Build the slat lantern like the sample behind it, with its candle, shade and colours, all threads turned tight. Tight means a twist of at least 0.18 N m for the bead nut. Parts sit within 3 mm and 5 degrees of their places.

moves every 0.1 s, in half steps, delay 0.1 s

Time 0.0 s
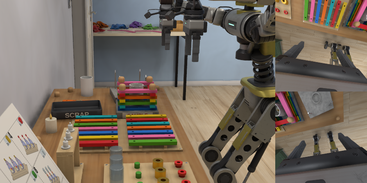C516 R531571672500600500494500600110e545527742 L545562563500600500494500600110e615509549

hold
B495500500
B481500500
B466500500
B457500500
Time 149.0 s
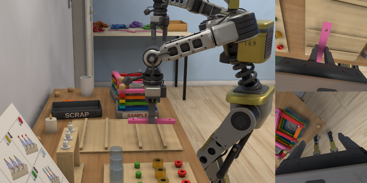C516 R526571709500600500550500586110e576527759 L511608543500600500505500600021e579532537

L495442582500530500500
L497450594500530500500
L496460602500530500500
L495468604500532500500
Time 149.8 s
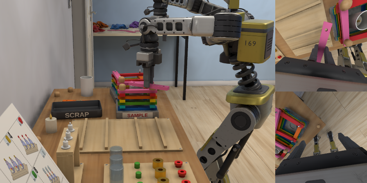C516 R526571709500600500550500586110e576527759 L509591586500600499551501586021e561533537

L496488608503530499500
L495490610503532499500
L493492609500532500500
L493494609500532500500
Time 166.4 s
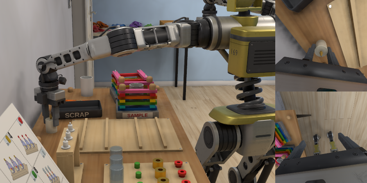C516 R583571691500600500597500524110e654527690 L422624564500600499581499442038e486545542

L500454500
L500442500
L503440503
L509448514
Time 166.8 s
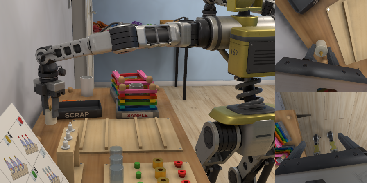C516 R583571691500600500597500524110e654527690 L422614564500600499581499442038e487543540

L519460529
L533464552
L545464572500498500500
L551466578e503496497
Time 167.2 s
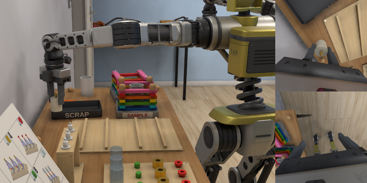C516 R583571691500600500597500524110e654527690 L427605573500600499581500442038e489539538

L553468583
L554472586
L556474587501498498500
L554476586
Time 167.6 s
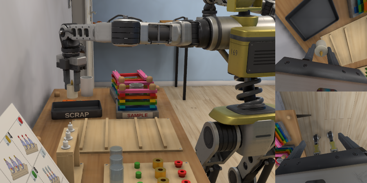C516 R583571691500600500597500524110e654527690 L439598591500600499582500443038e489538539

L554478586
L556480587
L556480587502498501500
L556480587
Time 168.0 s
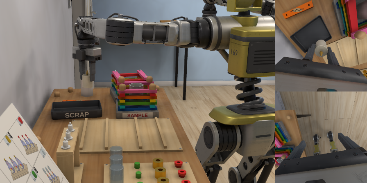C516 R583571691500600500597500524110e654527690 L453592612500600499583500444038e483537547

L556482587
L555484589
L555486589501498498500
L556486587
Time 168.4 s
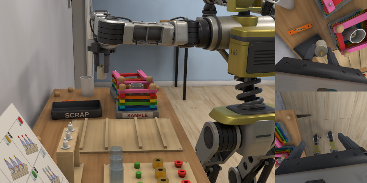C516 R583571691500600500597500524110e654527690 L465589631500600500583500445038e475540560

L556488587
L555490589
L555490589500498500500
L555494589
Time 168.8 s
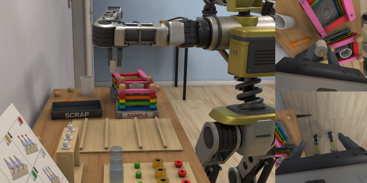C516 R583571691500600500597500524110e654527690 L477586651500600499584500445038e469545581

L556498587e495514599
L550504580e501508589
L544510569
L529516546
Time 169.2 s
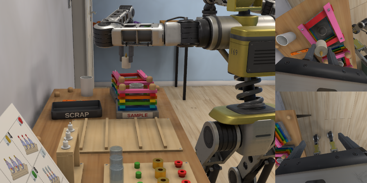C516 R583571691500600500597500524110e654527690 L489587668500600499584500446038e469548601

L516518524
L505512509
hold
hold
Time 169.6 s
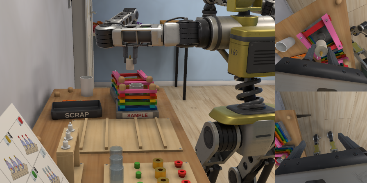C516 R583571691500600500597500524110e654527690 L491590671500600500584500446038e470549604

hold
L501526498
L503556499500498500500
L502576501
L500582500
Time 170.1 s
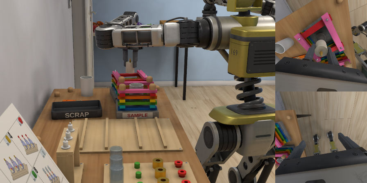C516 R583571691500600500597500524110e654527690 L491598671500600500584500446038e470551603

L498572499
L500556500
L500538500
L500524500
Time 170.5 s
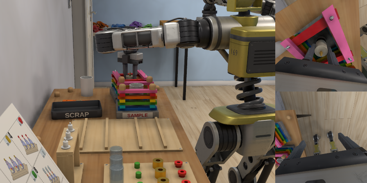C516 R583571691500600500597500524110e654527690 L491611671500600500584500446038e470554602

L500516500
L502512501
L500506500
hold
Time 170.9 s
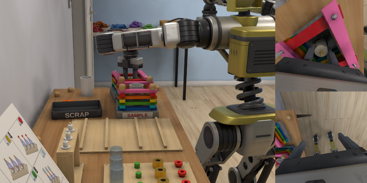C516 R583571691500600500597500524110e654527690 L491616671500600500584500446038e470556602

hold
hold
L500502500
L500504500500502500500
hold
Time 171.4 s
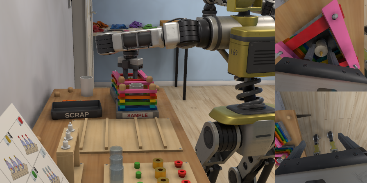C516 R583571691500600500597500524110e654527690 L491616671500600500584500446038e470556602

hold
hold
L500500500500500500510
L500500500500500500509
hold
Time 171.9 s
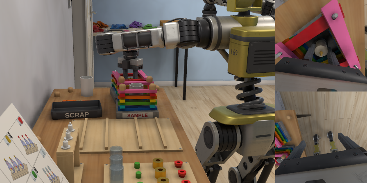C516 R583571691500600500597500524110e654527690 L491616671500600500584500446048e470556602

hold
L500488500
L500468500
L500448500
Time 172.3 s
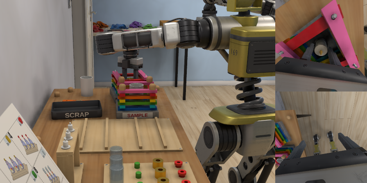C516 R583571691500600500597500524110e654527690 L491613671500600500584500446047e470555602

L500430500
L497432501
L495448502e499480504
L481466503
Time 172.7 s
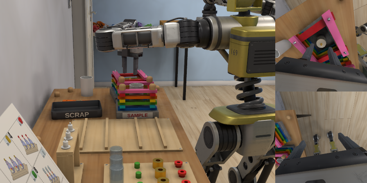C516 R583571691500600500597500524110e654527690 L490600671500600500584500446047e470551603

L459476505500498500500
L436486509
L417492514500498500500
L405496516500498500531
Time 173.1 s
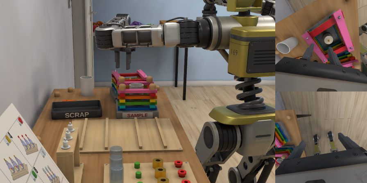C516 R583571691500600500597500524110e654527690 L477596673500600500585499447047e470550602

L401500517
L401506517501498503500
L401512517
L403516515
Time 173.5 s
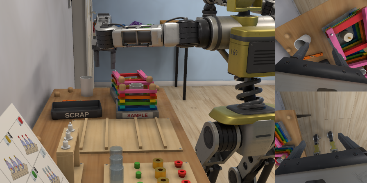C516 R583571691500600500597500524110e654527690 L456597677500600500585500448078e471550607

L410522516500498500500
L426526514
L451526509
L474520505
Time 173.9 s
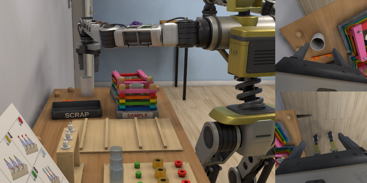C516 R583571691500600500597500524110e654527690 L441601679501600500586499449078e473551615

L490510503
L497504501
hold
L500500500
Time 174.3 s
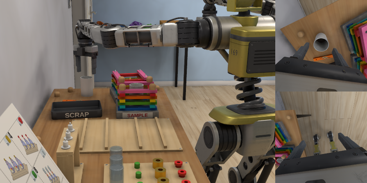C516 R583571691500600500597500524110e654527690 L439603680501600500586499448078e474552617

L500506500
L500520500499500502500
L500532500
L502536501
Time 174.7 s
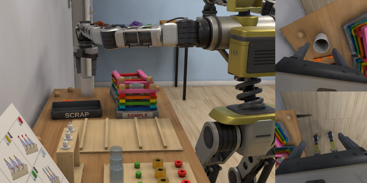C516 R583571691500600500597500524110e654527690 L439606680500600500586500448078e474552617

L500532500
L500530500e501502498
L500522500e501502498
Le501502498
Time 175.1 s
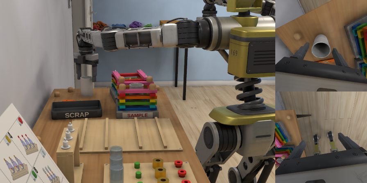C516 R583571691500600500597500524110e654528690 L439613680500600499586500448078e474554617

hold
hold
L500500500500500500497
hold
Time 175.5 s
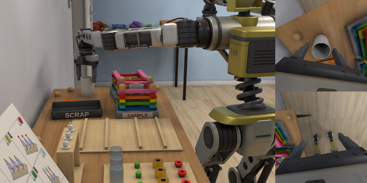C516 R583571691500600500597500524110e654527690 L439614680500600500586500448078e474555617

L500500500500500500497
hold
L500500500500500500497
hold
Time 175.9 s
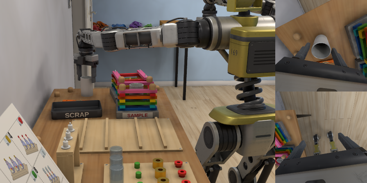C516 R583571691500600500597500524110e654527690 L439614680500600500586500448069e474555617

L500500500500500500497
hold
L500500500500500500497
hold
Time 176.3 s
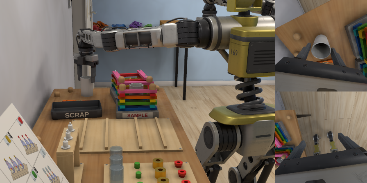C516 R583571691500600500597500524110e654527690 L439614680500600500586500448063e474555617

L500500500500500500497
hold
L500500500500500500497
hold
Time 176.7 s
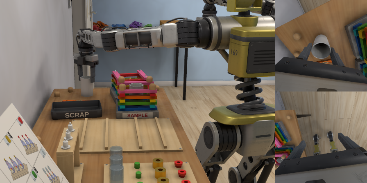C516 R583571691500600500597500524110e654527690 L439614680500600500586500448057e474555617

L500500500500500500497
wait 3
L500474500
L500446500
L503422499
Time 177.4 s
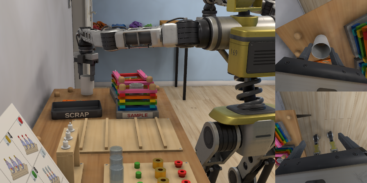C516 R583571691500600500597500524110e654527690 L439610680500600500586500448057e474554617

L509410499
L525410497500502500500
L544418492
L567430488
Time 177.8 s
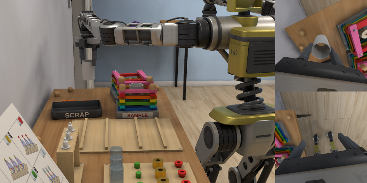C516 R583571691500600500597500524110e654527690 L444589679499600500585500448057e472547613

L585440486
L597452485e490488470
L604464483e493490476
L608476483499502497500e496496483
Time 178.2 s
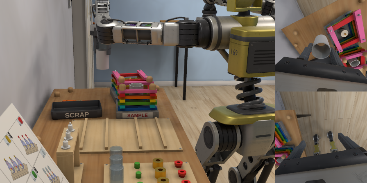C516 R583571691500600500597500524110e654527690 L464578675499600500585501448057e470545607

L608486483e497500490
L603498485e499502497
L591508487e499504502
L564516491499502497500
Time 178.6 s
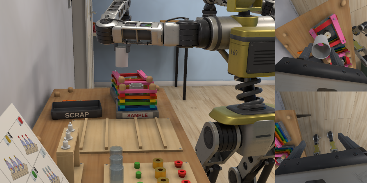C516 R583571691500600500597500524110e654528690 L486577672499600500585501447057e470545605

L536520495
L516516498
hold
hold
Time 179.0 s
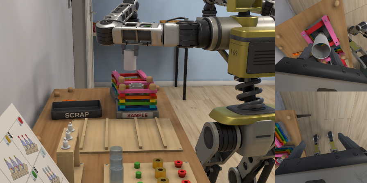C516 R583571691500600500597500524110e654528690 L491579671500600499584500446057e470546605

hold
L499522502
L501546503
L500564500
L500570500
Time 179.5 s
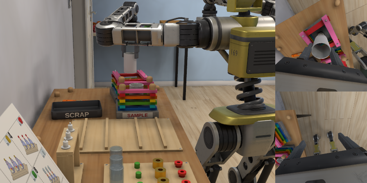C516 R583571691500600500597500524110e654528690 L491586671500600499584500446057e470548604

L500570500
L500562500
L500546500
L500530500
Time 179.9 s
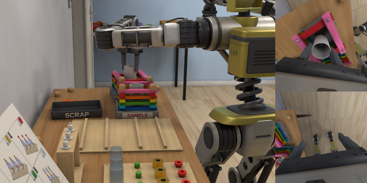C516 R583571691500600500597500524110e654528690 L491600671500600499584499446057e470552603

L500514500
hold
hold
L500502500
L499506502502500501500
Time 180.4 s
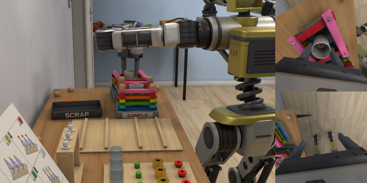C516 R583571691500600500597500524110e654528690 L491603671500600499584500446057e470552603

L500508500
L500506500
L500506500
L500508500
